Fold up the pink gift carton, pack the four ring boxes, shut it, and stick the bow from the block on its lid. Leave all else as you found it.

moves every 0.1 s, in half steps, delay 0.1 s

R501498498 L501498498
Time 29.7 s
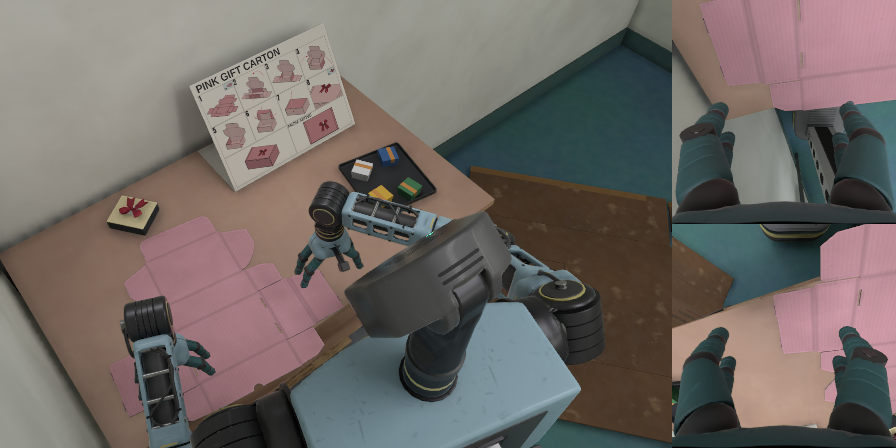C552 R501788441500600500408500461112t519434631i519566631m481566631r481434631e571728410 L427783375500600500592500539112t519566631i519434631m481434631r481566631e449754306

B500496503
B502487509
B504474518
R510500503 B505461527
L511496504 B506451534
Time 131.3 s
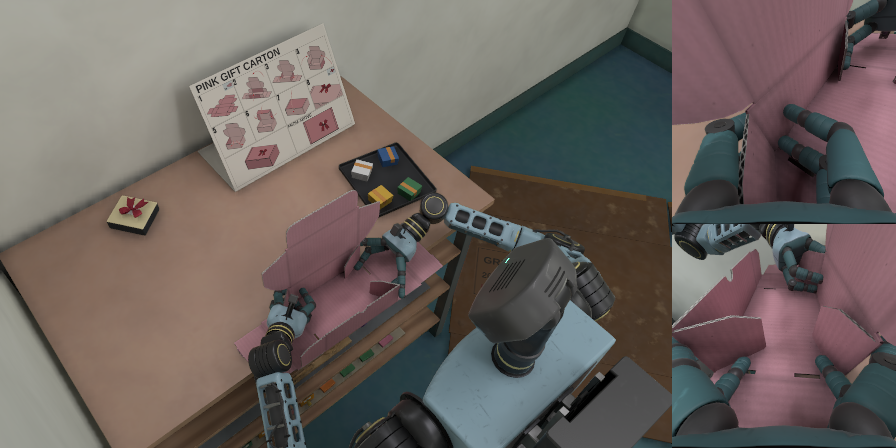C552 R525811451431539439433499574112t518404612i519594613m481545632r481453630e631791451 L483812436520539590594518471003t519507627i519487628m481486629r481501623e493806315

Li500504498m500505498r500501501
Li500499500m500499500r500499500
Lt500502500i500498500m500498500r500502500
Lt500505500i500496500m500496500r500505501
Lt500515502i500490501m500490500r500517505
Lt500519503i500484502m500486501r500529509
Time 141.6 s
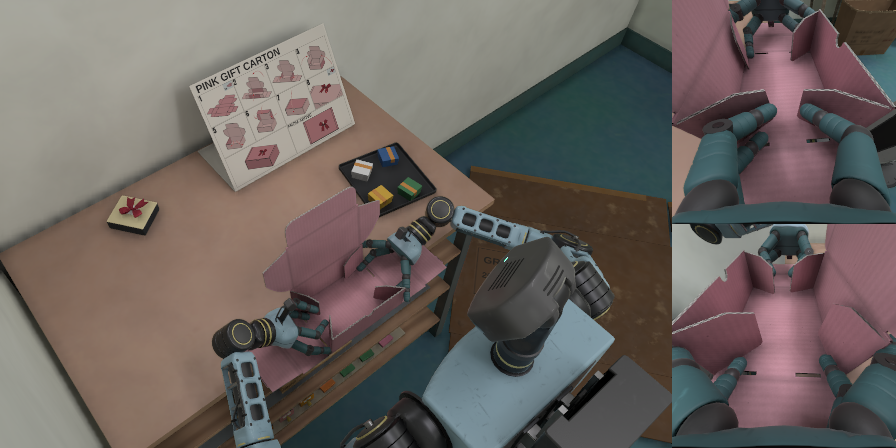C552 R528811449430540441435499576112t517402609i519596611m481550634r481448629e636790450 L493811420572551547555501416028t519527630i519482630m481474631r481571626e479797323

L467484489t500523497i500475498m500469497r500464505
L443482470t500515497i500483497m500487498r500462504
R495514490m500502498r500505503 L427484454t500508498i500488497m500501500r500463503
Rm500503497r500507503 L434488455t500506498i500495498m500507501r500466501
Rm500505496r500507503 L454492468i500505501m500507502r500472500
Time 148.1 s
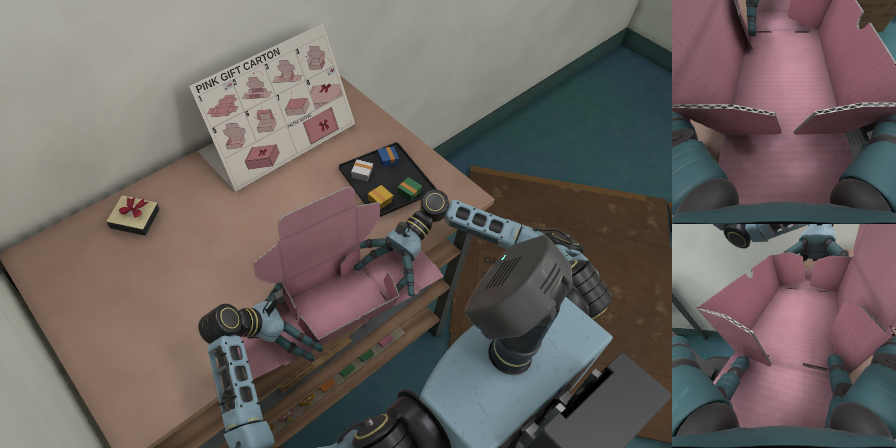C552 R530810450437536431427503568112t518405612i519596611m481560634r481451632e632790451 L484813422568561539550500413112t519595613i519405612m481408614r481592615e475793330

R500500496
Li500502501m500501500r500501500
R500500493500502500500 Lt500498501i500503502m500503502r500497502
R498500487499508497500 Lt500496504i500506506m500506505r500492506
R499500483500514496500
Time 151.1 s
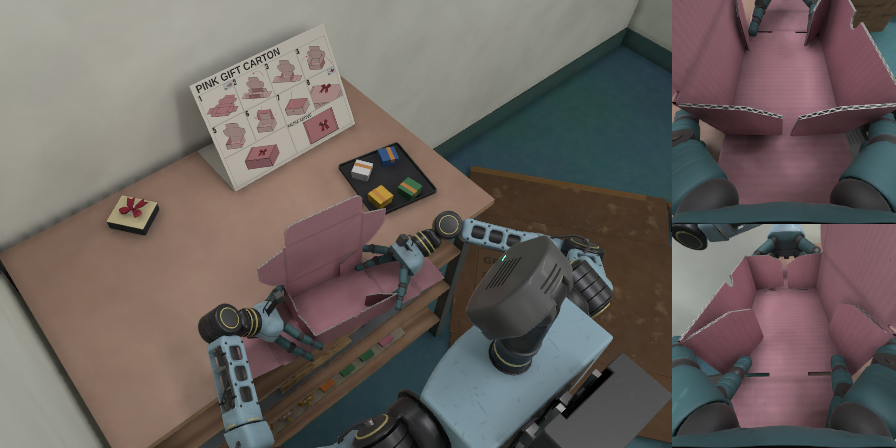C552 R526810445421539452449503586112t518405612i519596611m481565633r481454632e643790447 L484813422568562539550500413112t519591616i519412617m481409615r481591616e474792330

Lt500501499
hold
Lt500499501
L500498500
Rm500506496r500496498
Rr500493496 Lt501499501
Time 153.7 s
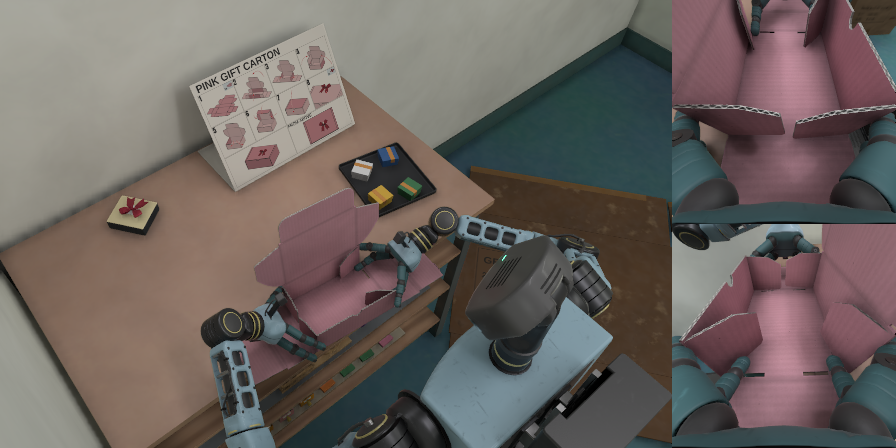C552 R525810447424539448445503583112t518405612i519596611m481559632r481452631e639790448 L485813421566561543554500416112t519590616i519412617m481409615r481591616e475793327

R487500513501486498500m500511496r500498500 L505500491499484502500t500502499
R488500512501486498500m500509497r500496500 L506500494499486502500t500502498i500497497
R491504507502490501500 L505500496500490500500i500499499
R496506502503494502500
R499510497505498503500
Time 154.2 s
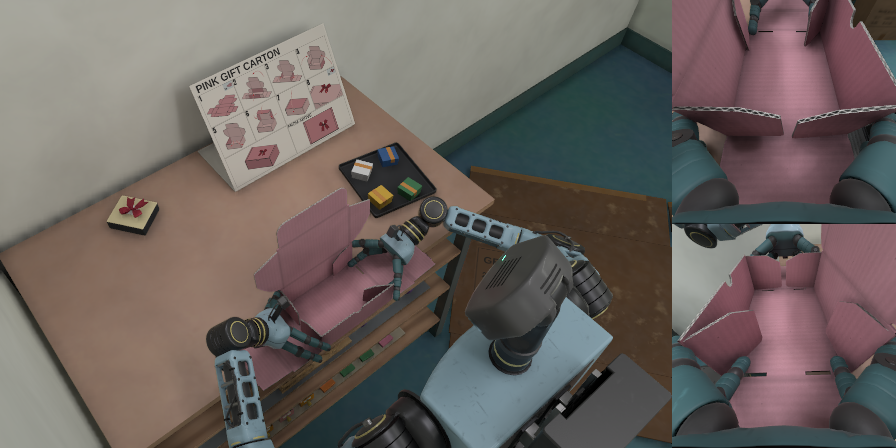C552 R523810450429539441437503577112t518405612i519596611m481563630r481452631e632791450 L485813419561562549562500422112t519591616i519410616m481409615r481591616e476794321

R503512495m500498501r500499500 Lt500502498i500499499
R504516493m500497502 Lt500503498
R504518493m500495502r500501500
R504520493m500494503 Lt500503498
R504520493m500493502
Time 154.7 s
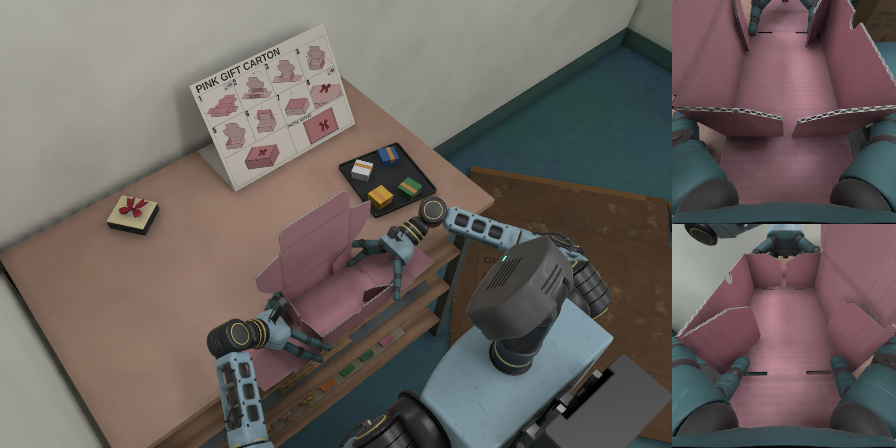C552 R523811449429538441436500577112t518405612i519596611m481563631r481451631e632791450 L486813419561561550563500422112t518593614i519410616m481409615r481591616e476794321

Rm500491503r500500501 Lt501499500
Lt501498501
hold
Lt500499500
hold
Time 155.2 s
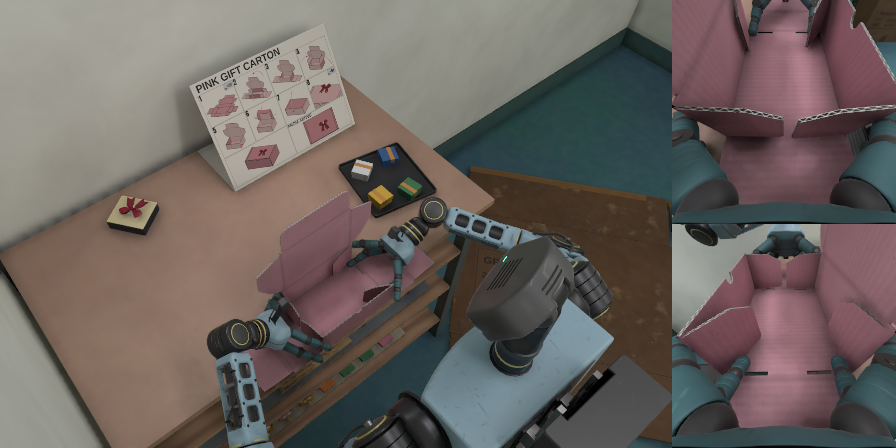C552 R523811449429538441436500577112t518405612i519596611m481564631r481452631e632792450 L486813419561561550563500422112t519591616i519410616m481409615r481591616e476794321

Lt500501499
hold
Lt500503498
Lt500503498
hold
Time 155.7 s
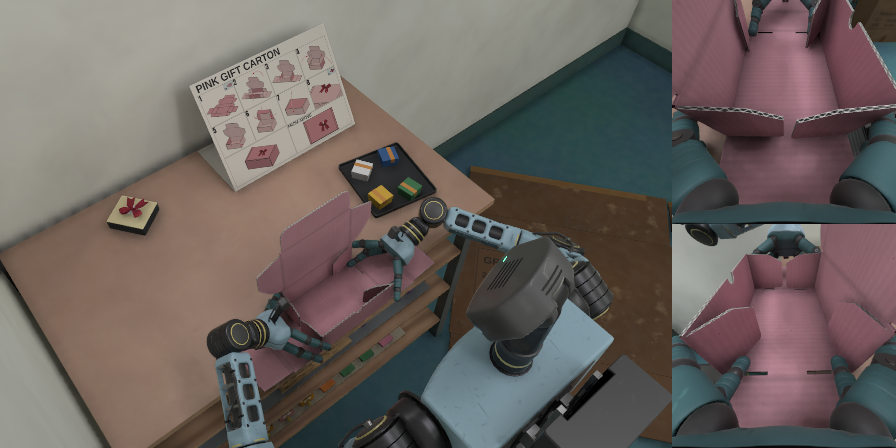C552 R523811449429538441436500577112t518405612i519596611m481564631r481452631e632792450 L486813419561561550563500422112t519591616i519410616m481409615r481591616e476794321

hold
Lt500499501
Lt500502498i500495496m500497497r500503497
R500520496503500495500 L502500497
R499520497502500492500 L501500491
L494498487
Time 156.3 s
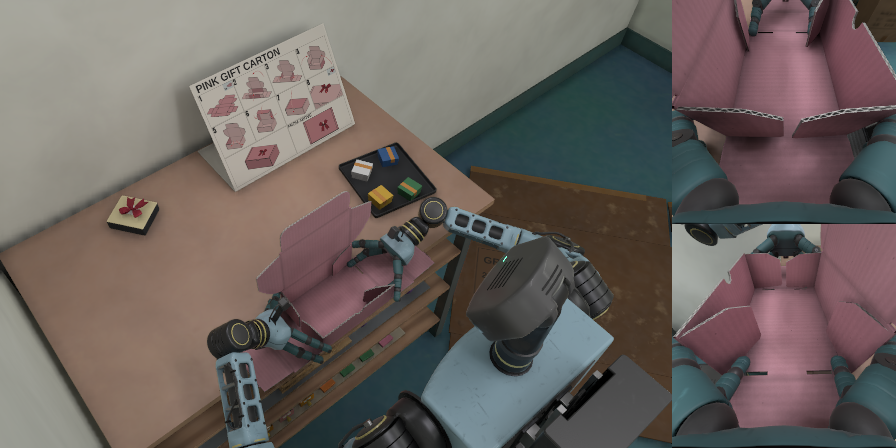C552 R523811449429539441436500577112t518405612i519596611m481563631r481452631e632791450 L486813419561561550563500423112t518595612i519407614m481409615r481593614e476794321

R499520497m500499500 L485492479501498498500t501500500
Rm500498499r500500499 L474480470506498494500t500499500
Rm500499498 L466470463508496491500
Rm500499499r500501499 L462462458510496487500
Rm500497500 L465464461509496489500
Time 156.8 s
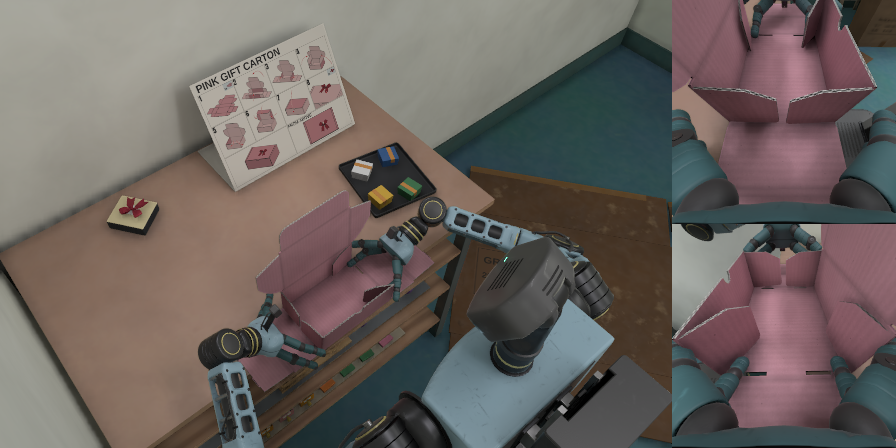C552 R523811449430540441436501577112t518405612i519596611m481563630r481451630e631791451 L482810414562558553565500424112t519590616i519406613m481409615r481592614e476793316

Rm500497502r500502501 L477476472507498492500t500505496
Rm500496503r500503502 L488488486
hold
hold
Rm500499500r500501500
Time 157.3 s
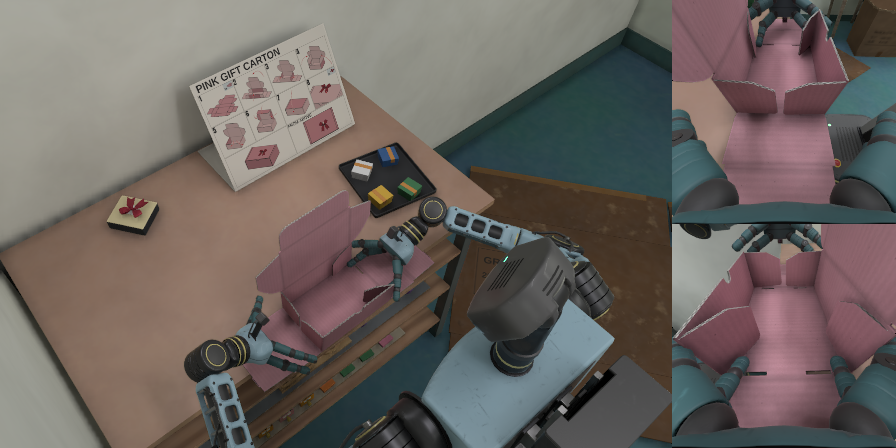C552 R523811449430540441436500577112t518405612i519596611m481563631r481451631e631791450 L478806409564553556566500425112t519594613i519406613m481409615r481592614e476792312

Rm500498500
Rm500497500 L495492497496492495500t500489508i500511508m500511507r500489507
Rm500496501r500502500 L482474487489472484500t500487509i500513509m500513509r500487509
L470458473480454472500t500487508i500513508m500513508r500487508
Rm500495502r500503501 L462454458476442462500t500489507i500512507m500511507r500488507
L456462445475436457500t500490507i500511507m500509505r500490506
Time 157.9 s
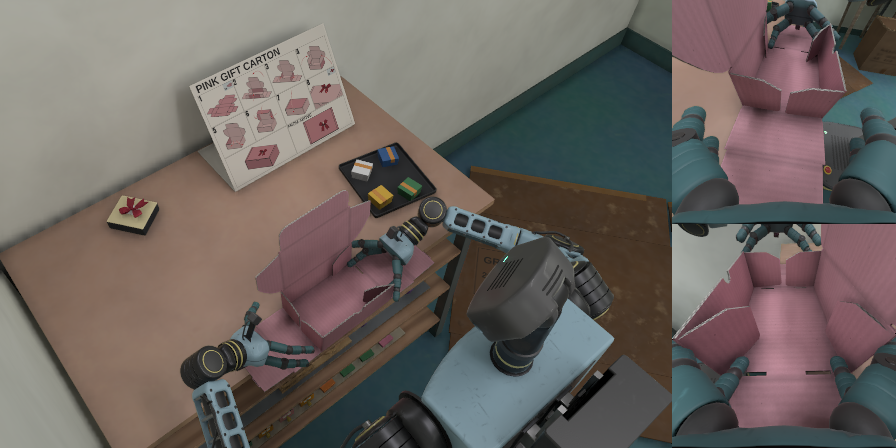C552 R523811449429540441436500577112t518405612i519596611m481562630r481451631e631791451 L475802407559552562576489436112t519581622i519418621m481420623r481581622e476791308

L451478431475430448500t500487508i500511507m500513507r500487508
L449496418475426441500t500487506i500512507m500513506r500489506
L450510412478424435500t500486504i500512505m500511504r500489504
L459526405481424430500t500488502i500512503m500510502r500489502
L473550397486424426500t500486501i500510502m500514501r500488501
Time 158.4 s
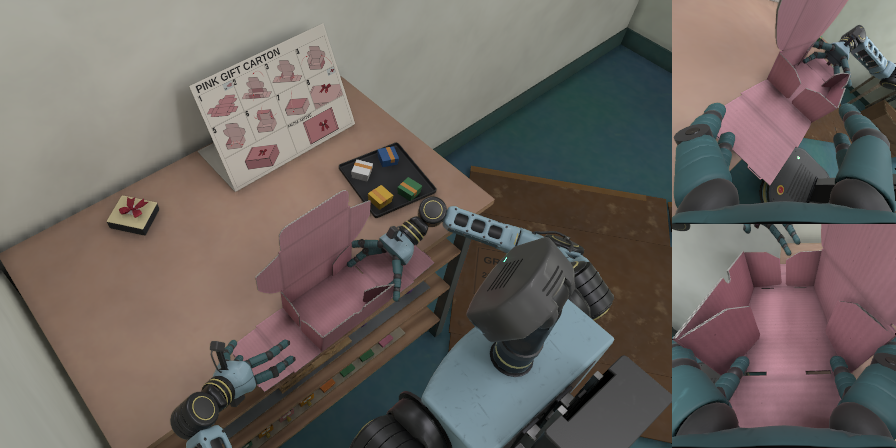C552 R523811449430540441436501577112t518405612i519596611m481562631r481451631e631791451 L465799392542544580585450483112t519563631i519433630m481436630r481565630e484788290

L481572395488426423500t500488500i500514501m500513501r500487501
L477582407492428420500t500489500i500513500m500512500r500488500
L470582426497434424500t500489500i500512500m500511500r500488500
L474580447500446434500t500489500i500511500m500511500r500489500
L484584469505462449500t500489500i500512500m500511500r500489500
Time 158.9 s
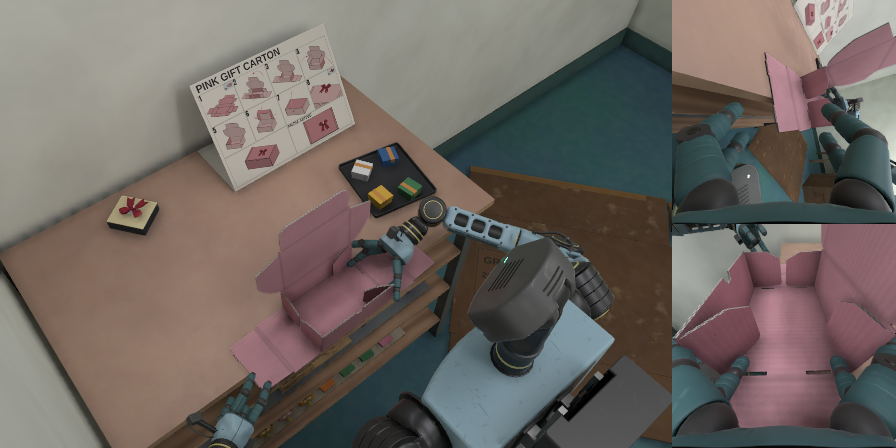C552 R523811449430540441436501577112t518405612i519596611m481563631r481451631e631791451 L459812374519532593546413520078t519545631i519451631m481452631r481548631e508792278

L497598493506478466500t500496500i500512500m500511500r500489500
L508604514508490479500t500495500i500510500m500504500r500496500
L515592530506496487500i500505500m500504500r500495500
L523568544t500498500m500503500
L530540558t500492499i500511499m500513499r500487499
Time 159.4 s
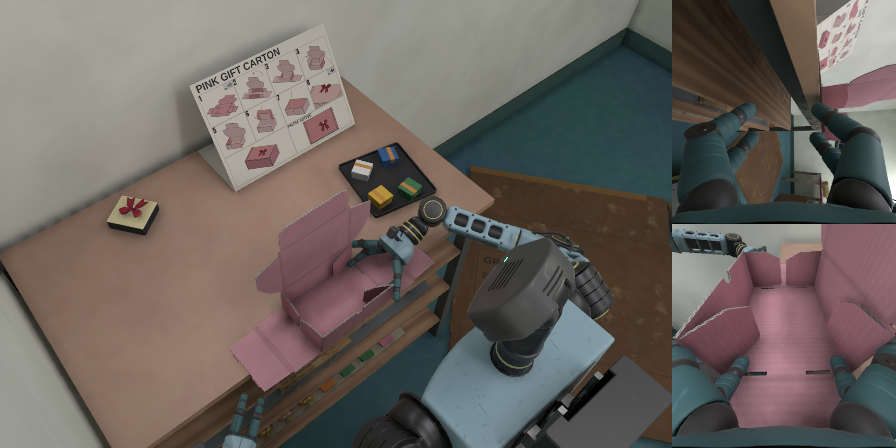C552 R523811449430540441436501577112t518405612i519596611m481563631r481451631e631791451 L459830374513524596524405520056t519536631i519463631m481462631r481538631e515798283

L532512563t500498500i500503500m500502500r500498500
L526484553t500501500i500501500
L516454535t500503500i500496500
L511418521t500502500
L511390516498502503500
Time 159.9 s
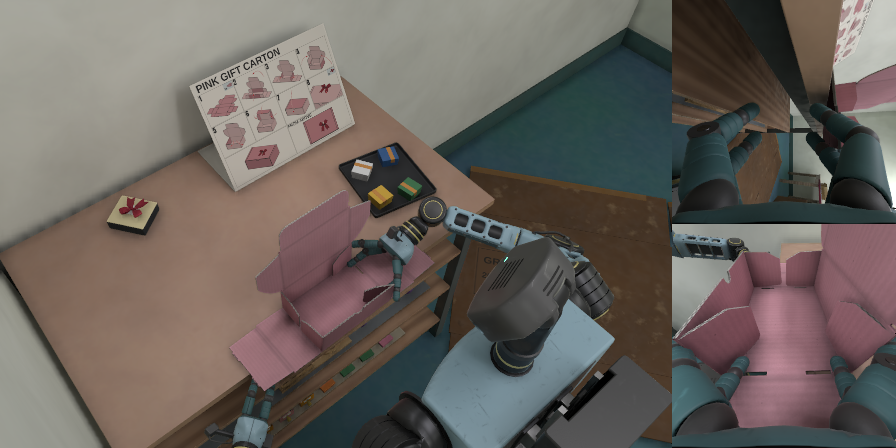C552 R523811449430540441436501577112t518405612i519596611m481563631r481451631e631791451 L464829384513524596523405521052t519534631i519466631m481466631r481534631e516801286

L520372521497502505500t500501500
L527370533495500509500
L532378547492500509500
L531394565490500513500
L529408587489502514500
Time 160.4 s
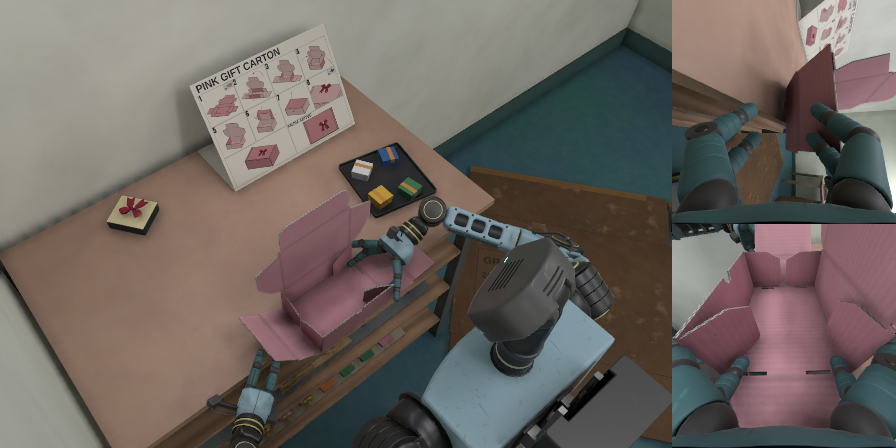C552 R523811449430540441436501577112t518405612i519596611m481563631r481451631e631791451 L468805390511529595528407525054t519535631i519465631m481465631r481534631e511794279

L532424610485502517500r500502500
L537442625483500520500e356462565
L543462622481500524500r500503500e375478588
L545488604481498524500e412502596
L544506582479498527500e445520595
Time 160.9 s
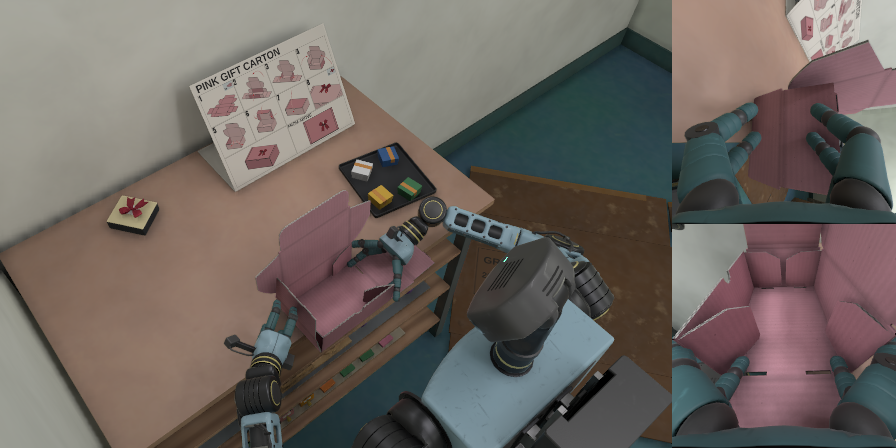C552 R523811449430540441436501577112t518405612i519596611m481562631r481451631e631791451 L475792412508541591540415535054t519535631i519465631m481465631r481535631e486787287

L538516565474498531500
L532518552468500537500
L522518541463500543500r500502500
L516518531459500548500
L512520526457500551500r500501500
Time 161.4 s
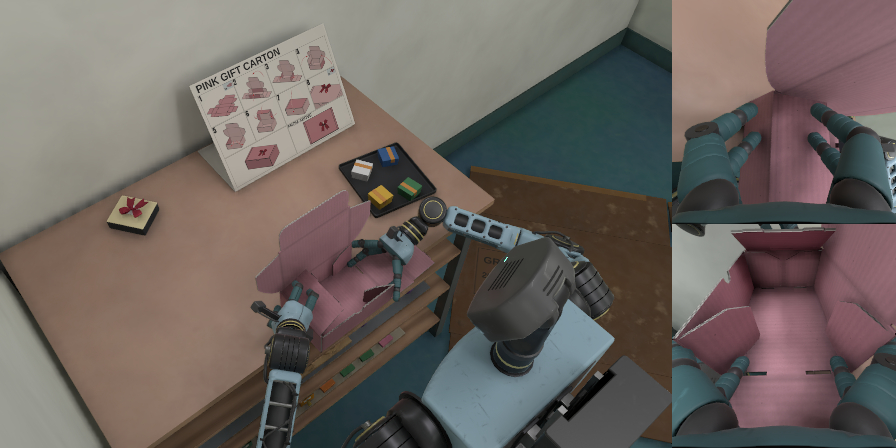C552 R523811449430540441436501577112t518405612i519596611m481562631r481451631e631791451 L482796423496559581557435550054t519535631i519465631m481465631r481536631e477791306

L513522522455500552500
L512526519455500552500r500499500
L513530517455500552500
L512534514455500552500r500498500
L512532512461500546500e502492585
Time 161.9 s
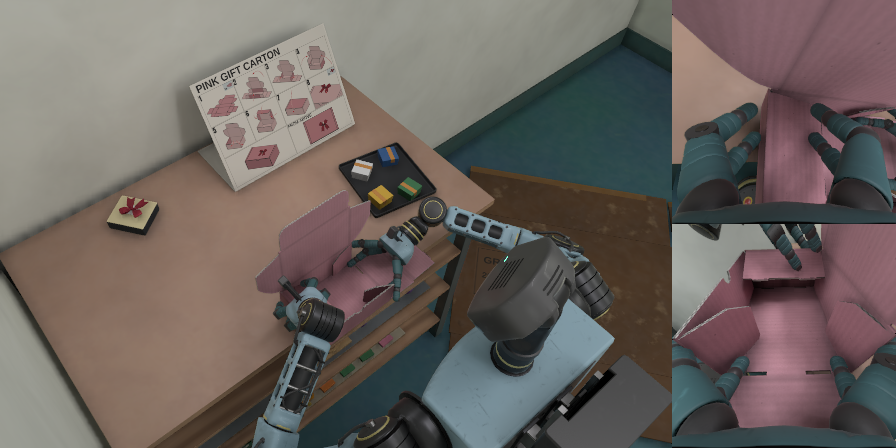C552 R523811449430540441436501577112t518405612i519596611m481562631r481451631e631791451 L484801427472575560574477564054t519535631i519465631m481465631r481537631e474792327

L508522507471500532500r500498500
L503512502
hold
Lr500499501
hold
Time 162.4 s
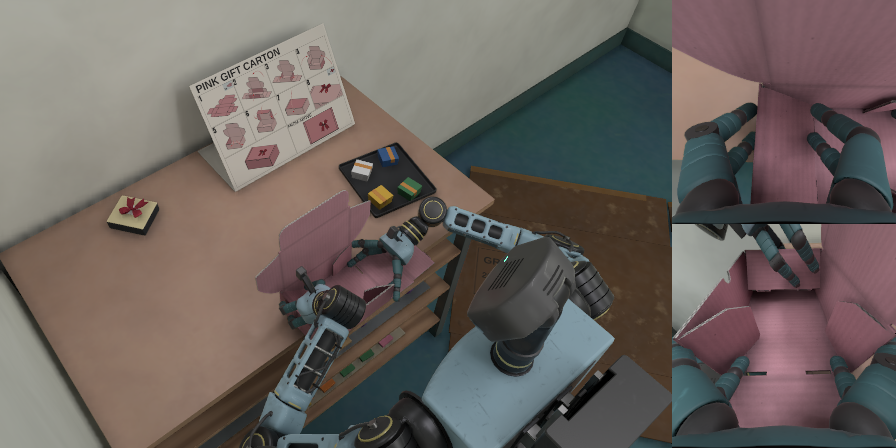C552 R523811449430540441436501577112t518405612i519596611m481562631r481451631e631791451 L485804427458577548576500565054t519535631i519465631m481465631r481535631e475791339

hold
hold
L496506500t500495500i500505500m500505500
L494508499
L492512498t500495500i500505500m500505500
L491512495t500495500i500505500m500506500
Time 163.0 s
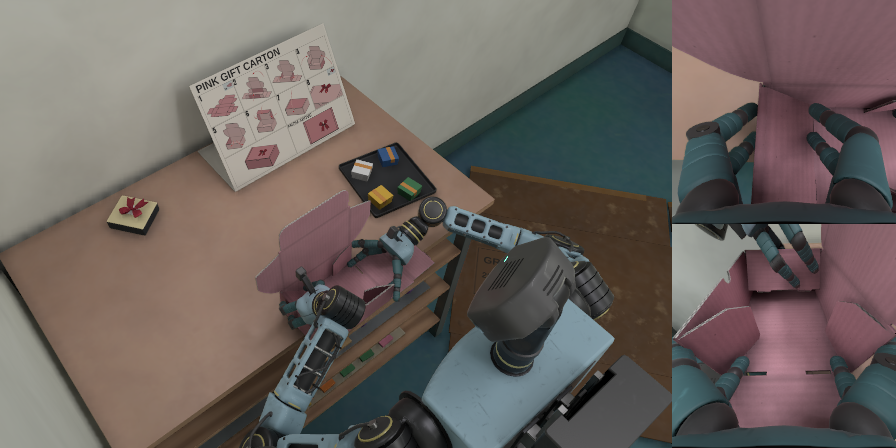C552 R523811449430540441436501577112t518405612i519596611m481562631r481451631e631791451 L485805427458577548576500565048t519532631i519467631m481468631r481535631e474791338

L490514497t500495500i500505500m500506500
L490512497t500495500i500505500m500506500
L490512497t500495500i500505500m500506500
L490512497t500495500i500505500m500500499
L490514497t500495500i500505500
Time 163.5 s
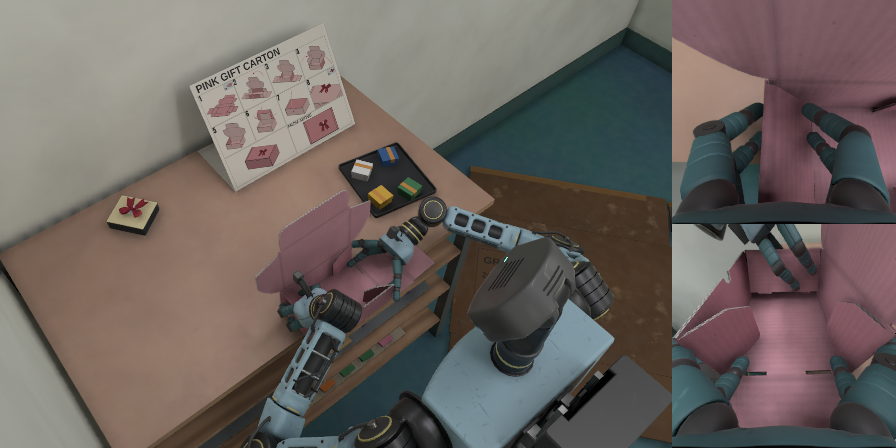C552 R523811449430540441436501577112t518405612i519596611m481562631r481451631e631791451 L483807426459577548576500565035t519525631i519474631m481474632r481535631e474791336

L490514497t500495500i500505500
L491514495t500495500i500505500
L491512495t500499500i500505500
L490508494i500505500
L490506494t500501500i500505500
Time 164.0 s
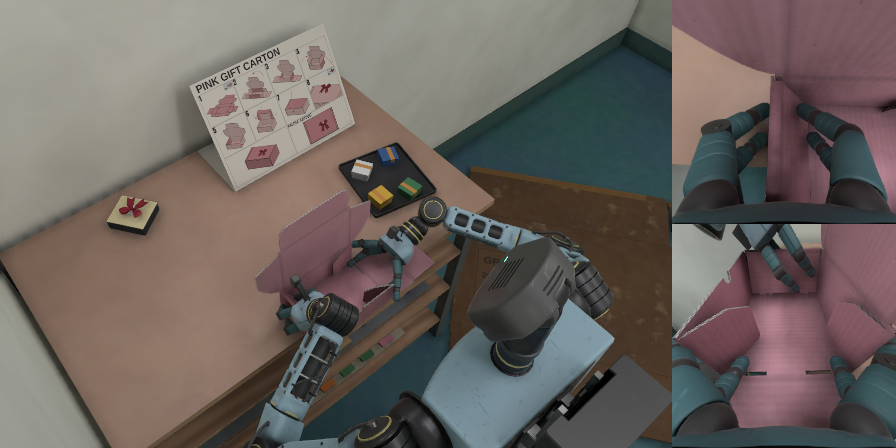C552 R523811449430540441436501577112t518405612i519596611m481562631r481451631e631791451 L482809425459577549576500565023t519520631i519481631m481473631r481535632e474791333

L493504496500500500500i500505500
L494504499i500505500
L494502499505500496500i500505500
L494502499509500489500i500505500
L494500499511500486500t500490497i500512495m500513497r500486497
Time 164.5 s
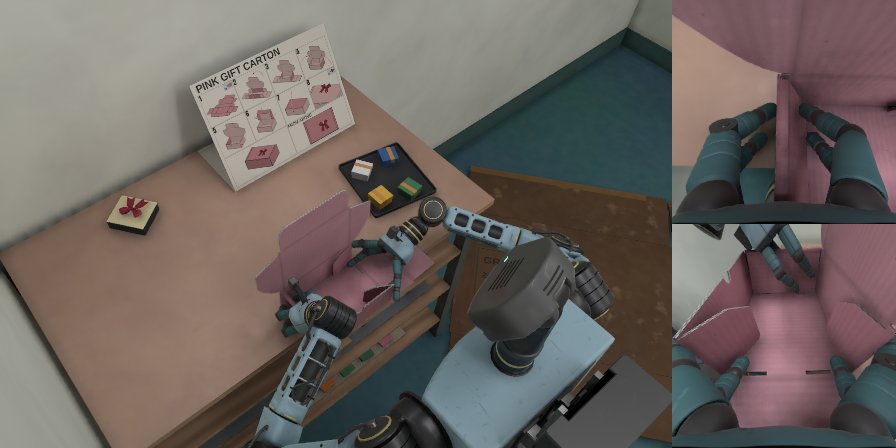C552 R523811449430540441436501577112t518405612i519596611m481562631r481451631e631791451 L481809425459577549576499565019t519522632i519487631m481473631r481535632e474791332

L494500499512500484500t500480492i500523487m500526491r500471492
Lt500473487i500531479m500535484r500462485
Lt500476489m500527487r500471489
L498498499504500498500t500481492i500527483m500515493r500482493
R500520496500500496500 Lm500514493r500489495
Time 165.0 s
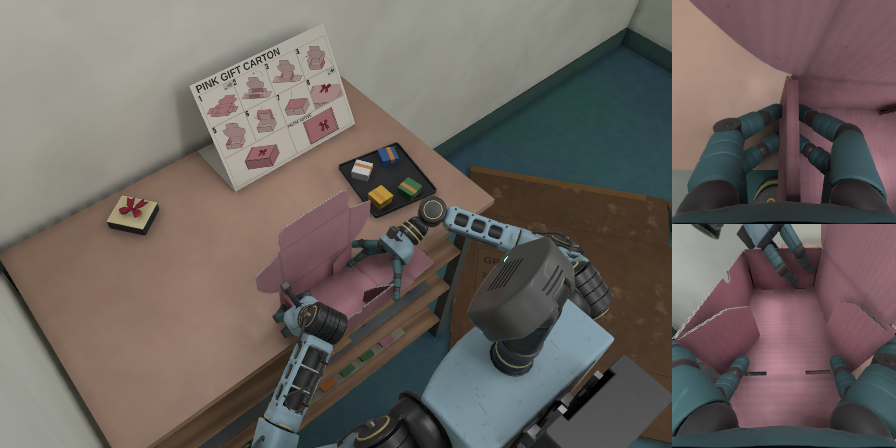C552 R523811449430540441436500577112t518405612i519596611m481562631r481451631e632791451 L480810424465577554575489565003t519513628i519494628m481491625r481511626e473791327

Lt500484493i500526483m500515492r500487494
hold
hold
L503500499500498507500t500489496i500519489m500509497r500494498
L502504501497498517500t500492498i500514493m500504499r500499500
L502508501497498524500t500495499i500511495m500500501r500502501
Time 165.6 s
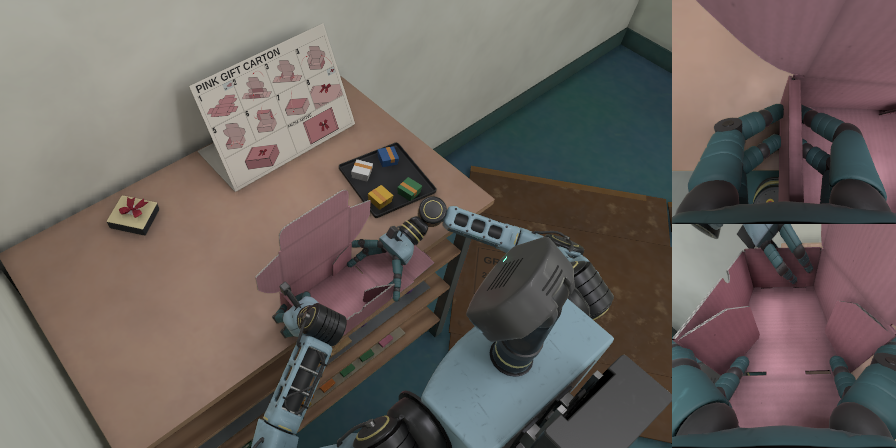C552 R523811449430540441436500577112t518405612i519596611m481562631r481450631e632791451 L480810424465576555575489565003t519514628i519494628m481491626r481512626e473791326

L502510501496498526500t500496499i500509496m500498501r500504501e501500514
Lt500498499i500507497m500496502r500504501
L502508501498500511500t500499500i500506498m500495502r500504501
L502508501r500506502
Lt500494499i500510497m500501500r500500501
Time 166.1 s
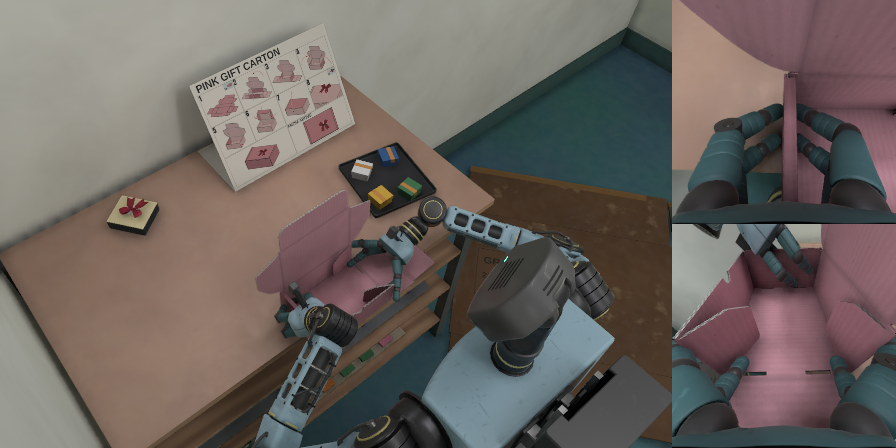C552 R523811449430540441436500577112t518405612i519596611m481562631r481451631e631791451 L479810424455572553576500565005t519515629i519493629m481488628r481516628e473791329

Lt500494499i500509497r500500501
Lm500502500
L502506501501498503500t500496499i500507497
L503502502496498500500t500499500i500502499m500499500r500501500
L506496501490498497500t500501500i500499500m500498500r500502500
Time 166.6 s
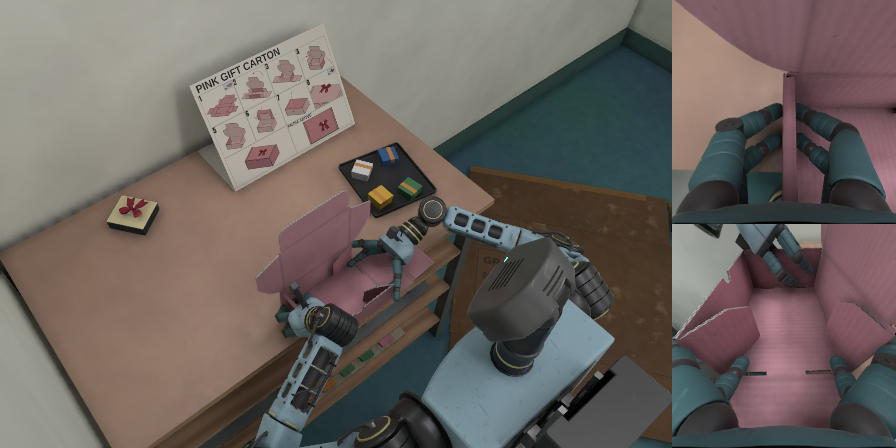C552 R523811449430540441436500577112t518405612i519596611m481562631r481451631e631791451 L480810424455573552576500565005t519514630i519493630m481488628r481518629e473791329

L508494502487498494500t500504500i500497500m500495500r500504500
Rm500499500r500501500 L510492503487498494500t500506500i500496500m500494501r500506500
L510494503488498493500t500518500i500475499m500481502r500518501
Rr500502500 L510496503488498493500t500528501i500458497m500469503r500530502
Rm500498501r500503500 L507498504488498493500t500528501i500457497m500470502r500529502
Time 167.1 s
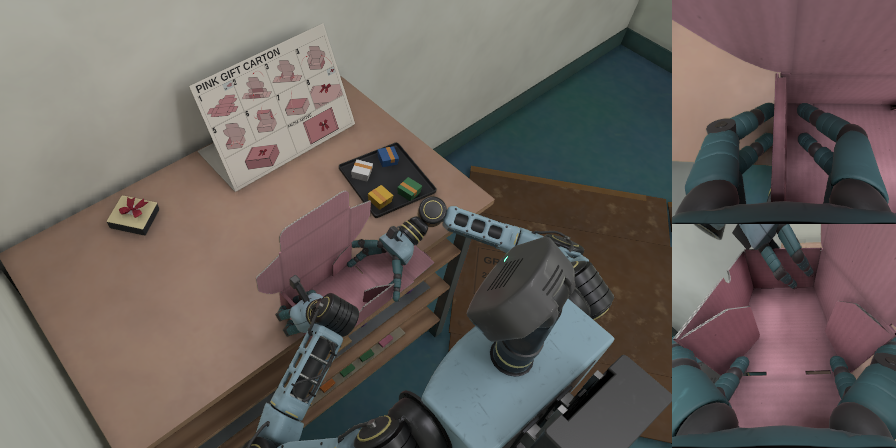C552 R523811449430540441436500577112t518405612i519596611m481562631r481451631e631791451 L481809424458578546575502566030t519525630i519479631m481478629r481528630e474791334

L505498503488500493500t500519500i500476499m500478501r500518501
Rm500497502r500504500 L505498503488500493500t500509500i500492501r500507500
Rm500496502r500504501 L506498501488500493500i500501502m500494500
L505498503488500493500i500502501
R501520498 L505500503486500492500
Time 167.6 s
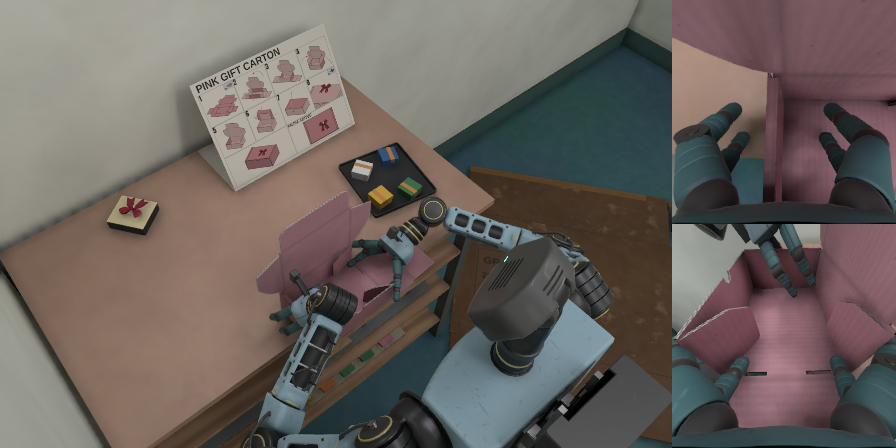C552 R523811449429540442436500577112t518405612i519596611m481562631r481451631e632791451 L483809425461584539575504566085t519549631i519449631m481451631r481550632e475791339

L505498503486498492500i500501500
L505500503488498493500
L503506502
L502512501495500497500
L500518500
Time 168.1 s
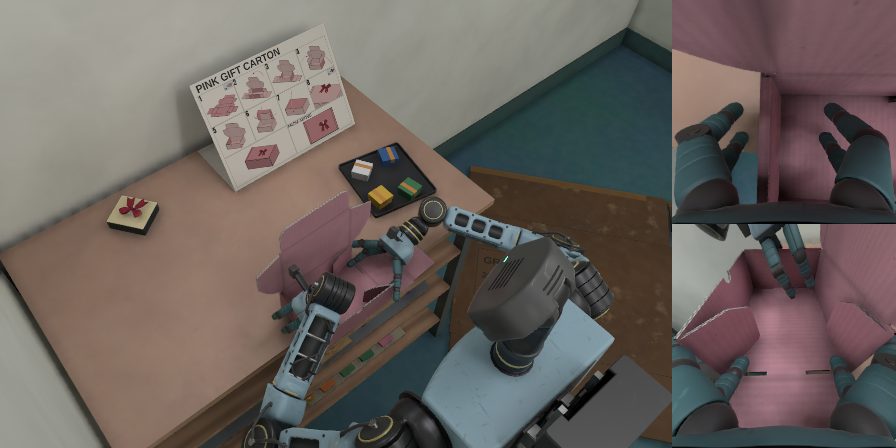C552 R523811449429540442436500577112t518405612i519596611m481562631r481451631e632791451 L484809425465588532575506566084t519550631i519450631m481450631r481550632e476791343

L500520500
L500520500
R501518498 L500520500
R499508497
R503498499 Lr500501500
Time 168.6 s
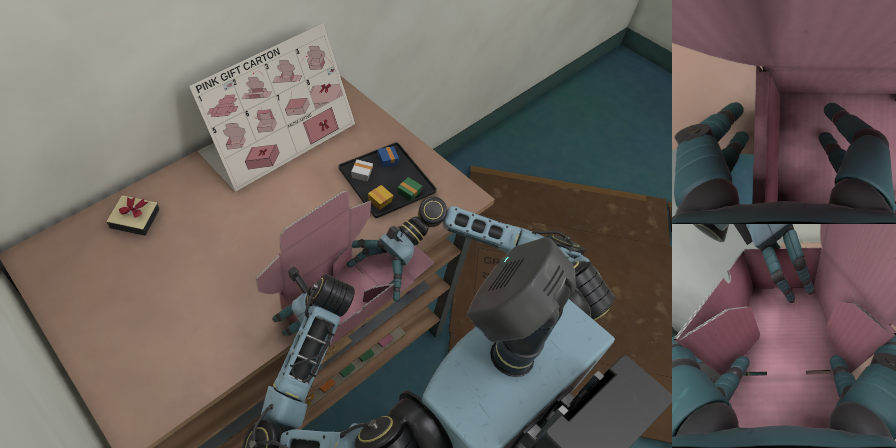C552 R523811449430540442436500577112t518405612i519596611m481562631r481451631e631791451 L484811425466588532575505566084t519550631i519450631m481450631r481549631e476792342

R518490513501498498500
R534484530m500499500r500499500
R545476541503498499500m500501498r500496499
R548474545505496496500m500505497r500495499
R536480533m500503498r500498499
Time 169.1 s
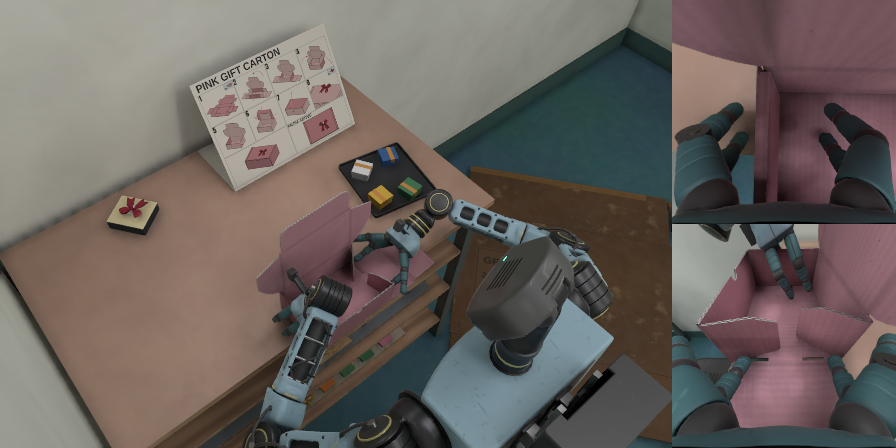C552 R528808454431542441436500576112t518405612i519594613m481560631r481452631e634789451 L484812425468589532575503566084t519550631i519450631m481450631r481549630e476792342

Rm500501500 Lr500502501
Rr500501500
hold
hold
L500500500500500500500
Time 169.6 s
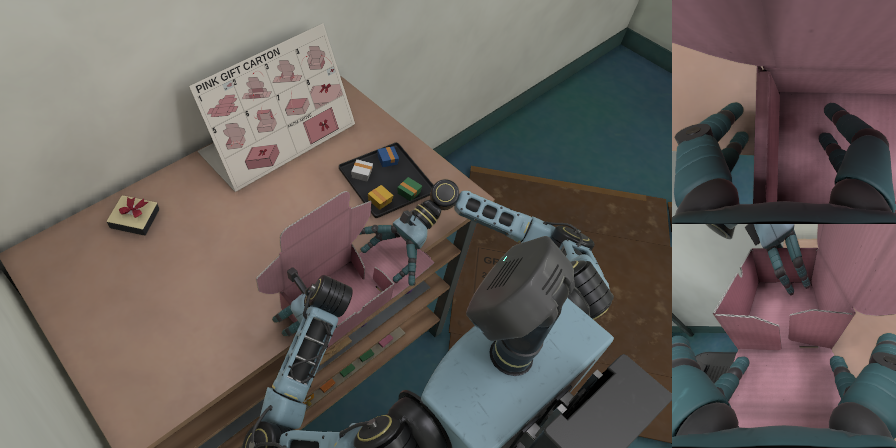C552 R532806457432544441434500576112t518405612i519594613m481562631r481451631e636787453 L484812425468589532575503566084t519550631i519450631m481450631r481549631e476792342

Lr500503501
Lr500503501
hold
hold
L500510496499502506500r500499501
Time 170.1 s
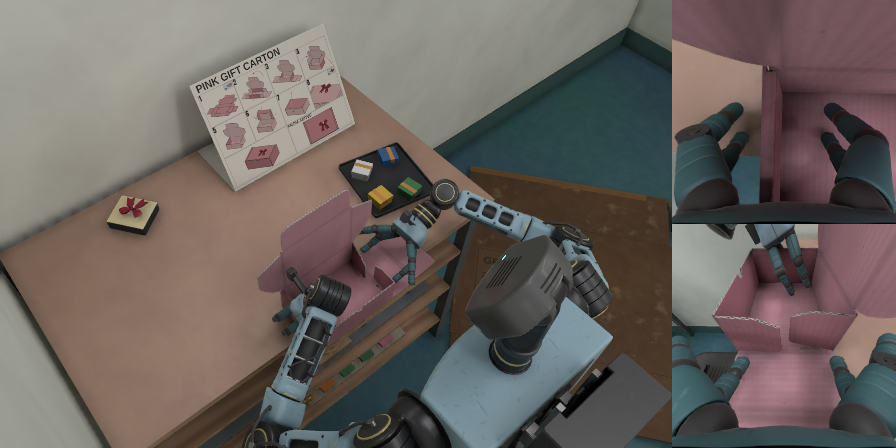C552 R532806457432544441434500576112t518405612i519594613m481562631r481451631e636787453 L484812425468589533575503566084t519550631i519450631m481450631r481552632e476792341

L499518495498502508500r500499500
L499520495498502508500r500498500
Lr500497500
Lr500495501
hold
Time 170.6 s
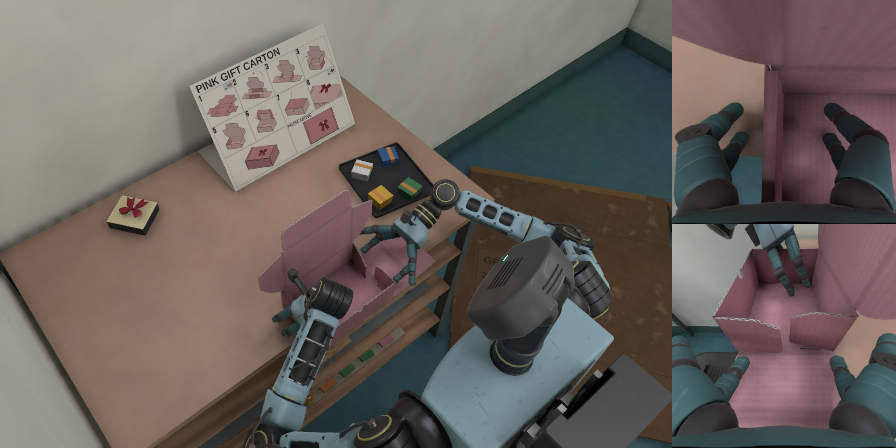C552 R532806457432544441434500576112t518405612i519594613m481562631r481451631e636787453 L484812425467588534575503566084t519550631i519450631m481450631r481554630e476792341

Lr500494502
Lr500493502
Lr500492502
R499500497e487528483
R499500497502500501500e471554464 Lr500491503
R498500499e453574446 Lr500491503
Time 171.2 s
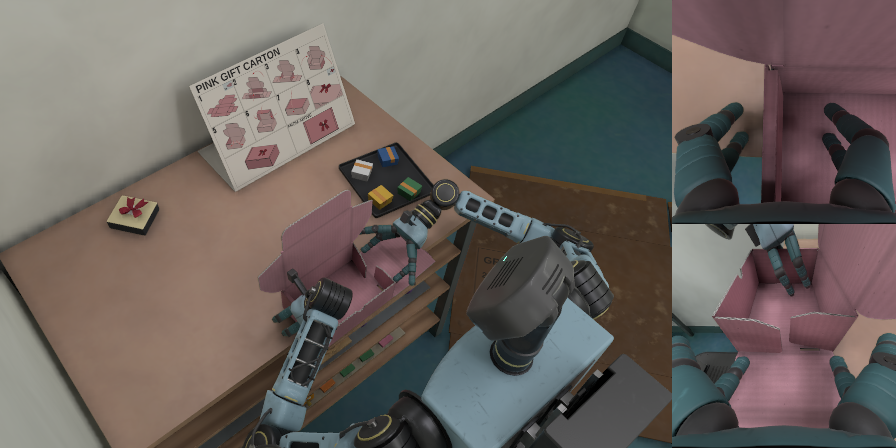C552 R532806457432544441434500575112t518405612i519594613m481562631r481451631e636788452 L484812425467588534575502566084t519550631i519450631m481450631r481553630e476792340

Re439578435 Lr500490503
Re426574430
Re415566428 Lr500489502
Re404556426
Re397544426 Lr500488502
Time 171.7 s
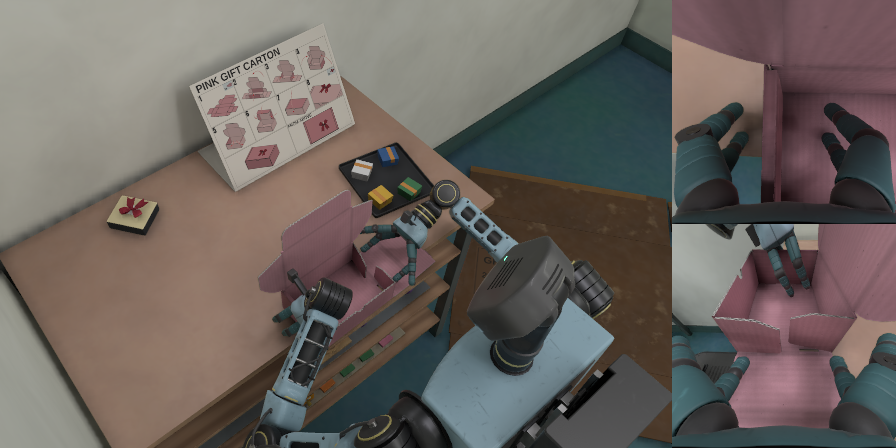C552 R532806457432543441434499575112t518405612i519594613m481562631r481451631e624802440 L484812425468588535575502566084t519550631i519450631m481450631r481553631e476792340

Re404530438 Lr500488502
Lr500487502
hold
Lr500486502
hold
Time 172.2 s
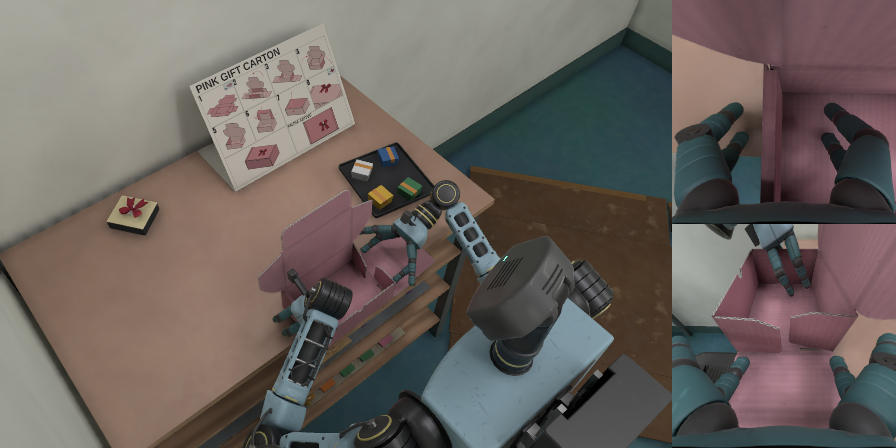C552 R532807457432543441434499576112t518405612i519594613m481562631r481451631e609808429 L484812425468588535575502566084t519550631i519450631m481450631r481552631e476792340

Lr500486502
Lr500485502
R500498500498502499500t500504503i500497502m500496500r500505500
R515486509490518494500t500514509i500487508m500487500r500513500e526504499
R534470521479540488500r500513500e561504499 Lr500484502
R551456531469558481500t500513508i500487508m500488500r500506500e576508490
R559452533462566482500t500512508i500488508m500488500r500505500 Lr500483502
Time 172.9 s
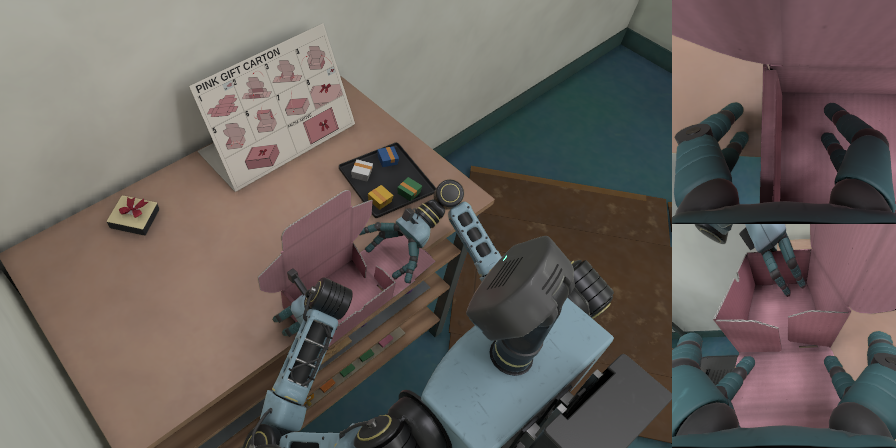C552 R534805459428543445441505581112t518416620i519585619m481553631r481460631e612809429 L484812425468588535575502566084t519550631i519450631m481450631r481552631e476792340

R572462532453574486500t500512508i500488508m500488500
R585476533448580490500t500511507i500488508m500488500 Lr500483502
R598494531441584493500t500512504i500487505m500495500
R605508528437584500500t500512502i500487503m500495500 Lr500482502
R605526523433584506500t500510501i500488502
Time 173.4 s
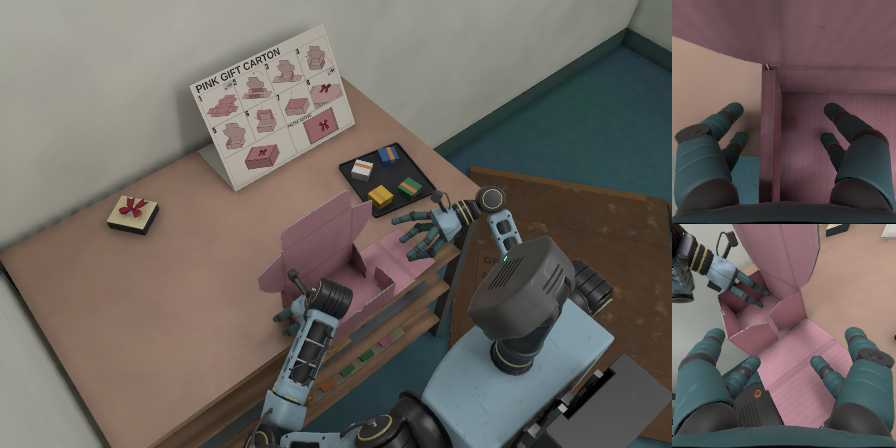C552 R549798466411538474489537592112t518433630i519569629m481538631r481464631e625812419 L484812425468588535575502566084t519550631i519450631m481450631r481552631e476792340

R600544516432584513500t500513500i500486501e502508357
R598564512430582519500t500513500i500487500e483500350 Lr500482502
R594578507429580525500t500512500i500488500
R583582506432574531500t500512500i500489500e467482368 Lr500482502
R571582503438566533500t500513500i500488500e492474390
